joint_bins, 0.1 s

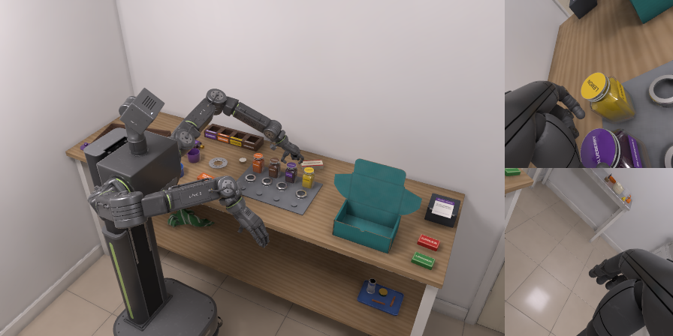R joints 124 26 -112 96 85 -67 71, 575 -65 311, 0 0 -100, 100 0 0, 81, tips 13 -10 103, 18 89 104, 3 90 105, -11 90 102, -24 88 86. L joints 48 104 -70 96 81 -33 27, 398 612 116, -1 0 -100, -91 -40 1, 36, tips 13 -6 94, 12 -73 95, 5 -37 62, -8 -34 55, -18 -33 50. Torso joints 752. Base. Camera 1113 -963 1348, -41 69 -59, 87 50 -2

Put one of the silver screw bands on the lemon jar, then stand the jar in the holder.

128 128 128 128 128 128 128 255 128 128 128 128 128 128 128 128 128 128 128 128 128 128 128 130 113 138 131 108 103 156 114 128 128 128 128 128 128 128 128 128 128 128 128 128 128 128 128 128 128 128
